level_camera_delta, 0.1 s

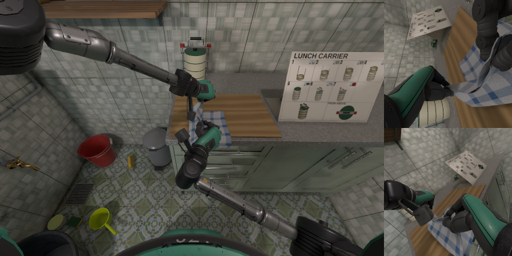R 38 371 363, -24 32 92, 94 -15 29, 0, tips 14 38 125, 17 51 125, 7 45 63, -10 43 56, -22 42 51. L 45 377 513, -12 78 62, -98 2 -22, 0, tips 15 -40 126, 17 -54 126, 6 -45 62, -10 -43 56, -22 -42 51. Base. Head 0 45. Camera 1390, 0 74 67, 100 0 0

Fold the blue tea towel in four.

R519511500498502513500t503520493i504481492m500500501r500500500l501499501 L518511501501500514500t502475491i503523490m500500501r500500500l501501500 B500500500
